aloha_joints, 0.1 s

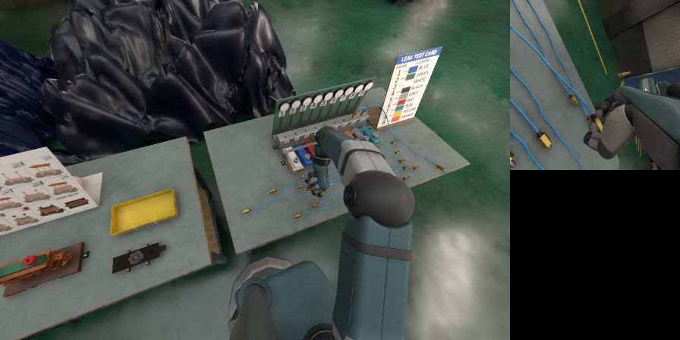R joints -62 54 73 91 140, 279 435 891, -41 6 -91, 6 -99 -9, 2, tips 18 36 106, 18 60 106, 7 45 62. Torso joints 630. Base. Head 70 60. Camera -37 236 1565, 17 47 -87, 94 -34 0
[-1.082, 0.949, 1.267, 1.593, 2.438, 0.02, 0.018, 0.036, 0.106, 0.018, 0.060, 0.106, 0.007, 0.045, 0.062, 0.630, 0.000, 0.000, 0.000, 1.226, 1.046]

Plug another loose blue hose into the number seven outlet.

[-1.081, 0.953, 1.263, 1.595, 2.436, 0.00, 0.019, 0.044, 0.101, 0.019, 0.054, 0.103, 0.007, 0.045, 0.062, 0.630, 0.001, 0.000, 0.000, 1.226, 1.046]
